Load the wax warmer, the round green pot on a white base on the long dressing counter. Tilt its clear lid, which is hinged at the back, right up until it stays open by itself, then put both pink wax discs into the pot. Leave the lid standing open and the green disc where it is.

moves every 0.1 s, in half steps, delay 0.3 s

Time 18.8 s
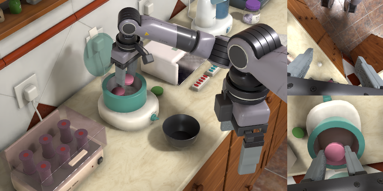C541 R479718520491599507439500421042e552690515 L536651385500600500515499401094e581611331

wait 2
R500502500
hold
R500502500
hold
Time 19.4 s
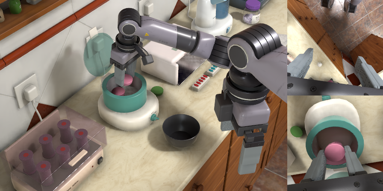C541 R478718520490599507440499420042e552690515 L536651385501600500515499401094e581611331

hold
R505512496497502494500
R511528492492502489500
R512542491491500488500e500502500
R513548493491500488500
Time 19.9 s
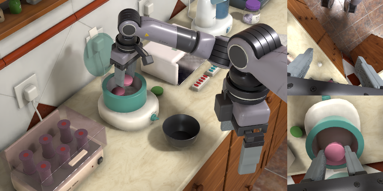C541 R478718520490599507440499420042e552690515 L536651385501600500515499401094e581611331

R507548495493500492500
R505546496496500495500
R501540498
R500532500
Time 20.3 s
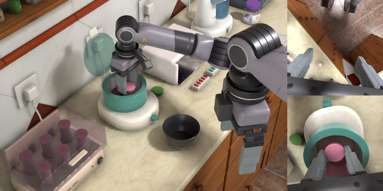C541 R481726518498600502439500421042e551691514 L536651385501600500515499401094e581611331

R500518500
R500506500
hold
hold
